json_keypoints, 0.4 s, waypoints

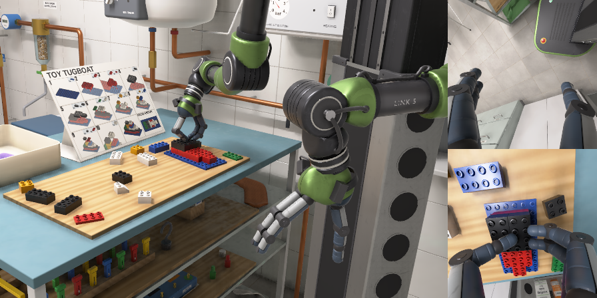R 155 -597 55, 0 -1 -100, -86 -52 0, 15, tips 0 -16 127, 12 16 130, -12 16 130. L 147 224 139, 28 0 -96, -96 0 -28, 126, tips 0 75 145, 12 -74 147, -12 -74 147. Base. Camera 469 819 529, -28 -90 -32, -96 28 5
{"right": {"points": [155.0, -596.5, 175.4, 170.2, -588.3, 55.4, 140.4, -606.4, 55.4], "thumb": [0.0, -16.1, 127.5], "index": [11.5, 15.9, 129.5], "middle": [-11.5, 15.9, 129.8]}, "left": {"points": [113.9, 223.8, 254.5, 77.3, 223.6, 118.8, 217.6, 223.6, 159.7], "thumb": [0.0, 75.2, 145.4], "index": [11.5, -74.1, 146.5], "middle": [-11.5, -74.1, 146.5]}, "base": [0.0, 0.0, 0.000]}

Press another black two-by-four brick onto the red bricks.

{"right": {"points": [154.5, -596.5, 172.0, 162.7, -591.5, 52.0, 145.6, -601.8, 52.1], "thumb": [0.0, -16.0, 127.9], "index": [11.5, 15.2, 129.3], "middle": [-11.5, 15.2, 129.6]}, "left": {"points": [114.3, 222.4, 255.0, 77.7, 222.6, 119.4, 218.0, 222.5, 160.2]}, "base": [0.0, -0.1, 0.000]}
